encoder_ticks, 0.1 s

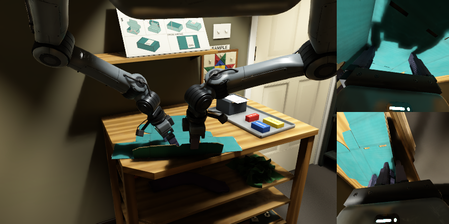R joints 29 26 -82 98 -36 -69 27, 337 -43 862, 34 1 -94, -94 -1 -34, 19. L joints 45 25 -95 76 -30 -18 52, 419 34 819, 14 -40 -91, 94 34 0, 94. Torso joints 774. Base. Camera -468 79 1308, 93 -4 -37, -5 -100 -3
2378,2343,1111,3158,1636,1268,2354,19,2563,2337,962,2914,1706,1843,2638,94,774,0,0,2048

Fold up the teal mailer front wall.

2378,2345,1094,3161,1653,1268,2353,0,2563,2339,960,2919,1705,1839,2635,94,774,0,0,2048
